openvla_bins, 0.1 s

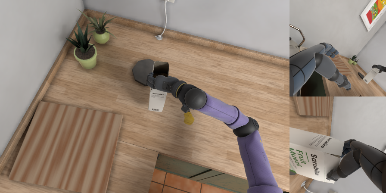R 62 -76 864, -5 -52 86, -99 -7 -10, 60, tips 17 1 106, 26 76 107, 7 76 107. L -119 571 556, 32 -76 57, 92 38 0, 83, tips 17 11 104, 26 -92 107, 7 -92 107. Camera 1015, 5 -43 -90

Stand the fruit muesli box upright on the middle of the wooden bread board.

112 136 123 128 125 122 139 128 128 128 128 128 128 128 128 128 128 128 128 128 128 128 255 128 128 128 128 128 128 128 128 128
